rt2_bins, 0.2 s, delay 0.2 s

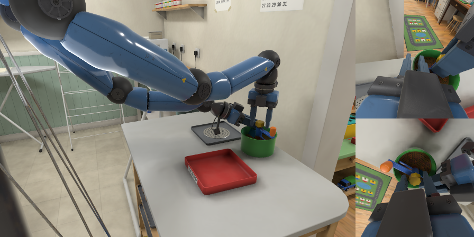R 705 -225 114, 0 0 -100, -41 91 0, 43. L 744 -177 85, 74 -52 -42, -58 -82 0, 22. Base. Camera -9 -698 476, 54 75 -39, 81 -59 -2

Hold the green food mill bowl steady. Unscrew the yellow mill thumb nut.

0 128 128 128 128 128 128 139 128 128 128 128 128 128 196 128 128 128
